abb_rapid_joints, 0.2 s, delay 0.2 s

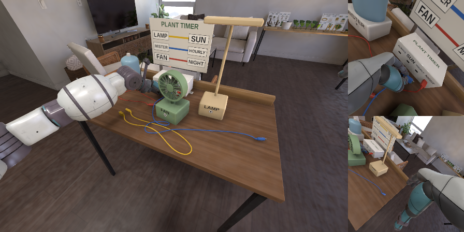R joints 129 88 -57 131 89 -90 42, 536 -396 314, 0 0 -100, 100 0 0, 119, tips 21 -14 152, 30 130 154, 6 130 155. L joints 98 42 -63 91 63 -53 100, 918 90 32, 12 -82 -56, -81 -41 42, 0, tips 24 -67 145, 31 -90 157, 9 -54 93. Torso joints 295. Base. Camera 258 6 452, 75 5 -66, 7 -100 0
T_ROB_R: MoveAbsJ [129.3,88.0,-57.3,130.6,88.9,-90.4,42.4], vmax, fine, tool0;
T_ROB_R: g_MoveTo 119.0;
T_ROB_R: Set_thumb [21.3,-13.6,151.9];
T_ROB_R: Set_index [29.9,129.6,153.6];
T_ROB_R: Set_middle [5.8,130.3,154.5];
T_ROB_L: MoveAbsJ [98.3,41.7,-63.1,90.6,63.0,-52.9,99.8], vmax, fine, tool0;
T_ROB_L: g_MoveTo 0.0;
T_ROB_L: Set_thumb [23.6,-67.2,144.7];
T_ROB_L: Set_index [30.8,-90.1,157.1];
T_ROB_L: Set_middle [8.6,-54.4,92.9];
Set_torso [294.8];
Set_base [0.0,0.0,0.0];

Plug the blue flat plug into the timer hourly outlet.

T_ROB_R: Set_thumb [21.2,-13.5,151.9];
T_ROB_R: Set_index [30.0,129.5,153.6];
T_ROB_L: MoveAbsJ [101.1,39.3,-62.4,88.3,66.4,-65.8,112.6], vmax, fine, tool0;
T_ROB_L: g_MoveTo 0.3;
T_ROB_L: Set_thumb [27.2,-77.4,139.0];
T_ROB_L: Set_index [29.6,-75.0,154.6];
T_ROB_L: Set_middle [8.6,-54.3,93.3];
Set_base [0.1,-0.1,0.0];
